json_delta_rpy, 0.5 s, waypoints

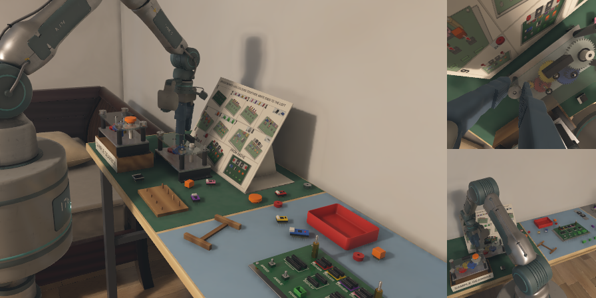R 468 388 902, -4 -7 -100, -48 -87 8, 22. Base. Camera 468 -1031 1363, 10 93 -35, 99 -9 5

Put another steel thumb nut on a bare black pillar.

{"arm": {"position": {"x": -9.2, "y": 8.9, "z": -2.0}, "rotation": {"roll": -0.2, "pitch": -0.2, "yaw": -62.7}, "grip": 0.18}, "base": {"forward": -0.3, "left": 0.5, "turn_left": 0.0}}
